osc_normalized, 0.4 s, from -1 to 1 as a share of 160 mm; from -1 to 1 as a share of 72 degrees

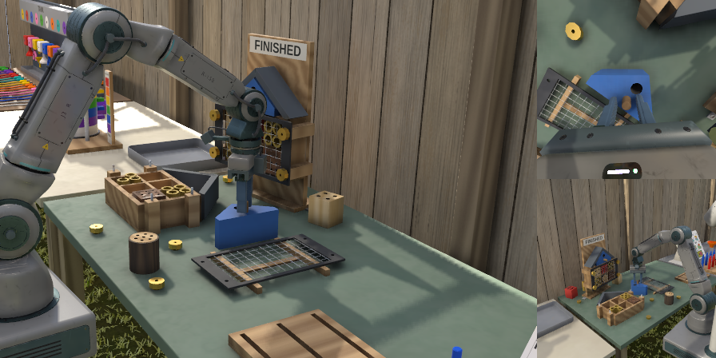R 556 -45 86, 0 -1 -100, 77 64 0, 33. Base. Camera -269 -1219 597, 58 76 -30, 80 -60 3

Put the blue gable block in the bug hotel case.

[0.002, -0.006, -0.004, 0.000, 0.000, 0.000, 0.83, 0.000, 0.000, 0.000]
